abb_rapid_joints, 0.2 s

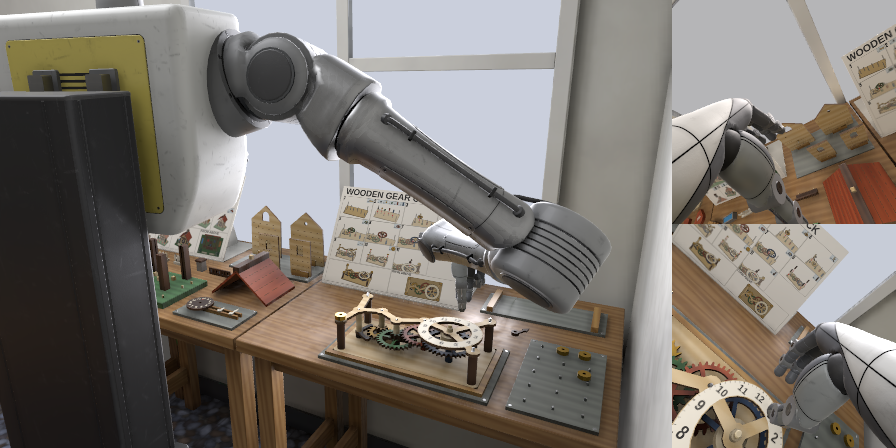R joints -10 61 -23 119 23 -50 46, 474 -436 130, 0 1 -100, 100 0 0, 34, tips 14 26 134, 26 76 135, 7 76 135, -11 43 71. L joints 80 66 -88 123 47 -65 87, 649 201 370, 0 0 -100, -100 0 0, 104, tips 9 10 133, 25 -112 135, 6 -113 135, -11 -113 131. Torso joints 910. Base. Camera -565 -525 607, 90 32 -29, 33 -94 -2
T_ROB_R: MoveAbsJ [-9.5,60.5,-22.9,118.8,22.6,-49.9,45.6], vmax, fine, tool0;
T_ROB_R: g_MoveTo 34.2;
T_ROB_R: Set_thumb [14.5,25.6,134.0];
T_ROB_R: Set_index [26.1,76.0,135.4];
T_ROB_R: Set_middle [6.5,76.0,135.2];
T_ROB_R: Set_ring [-10.6,43.1,70.9];
T_ROB_L: MoveAbsJ [79.6,66.3,-88.2,122.6,46.8,-65.4,87.5], vmax, fine, tool0;
T_ROB_L: g_MoveTo 103.7;
T_ROB_L: Set_thumb [8.8,9.9,133.1];
T_ROB_L: Set_index [24.9,-112.5,134.8];
T_ROB_L: Set_middle [6.5,-112.5,135.3];
T_ROB_L: Set_ring [-11.4,-113.2,131.3];
Set_torso [910.1];
Set_base [0.0,0.0,0.0];

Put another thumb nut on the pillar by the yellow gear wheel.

T_ROB_R: MoveAbsJ [-8.8,63.9,-20.3,112.0,29.2,-45.1,43.6], vmax, fine, tool0;
T_ROB_R: g_MoveTo 34.1;
T_ROB_R: Set_thumb [14.4,25.2,134.0];
T_ROB_R: Set_index [26.5,76.7,135.5];
T_ROB_R: Set_middle [6.5,76.4,135.2];
T_ROB_R: Set_ring [-10.6,43.3,70.7];
Set_base [-0.1,0.0,0.0];
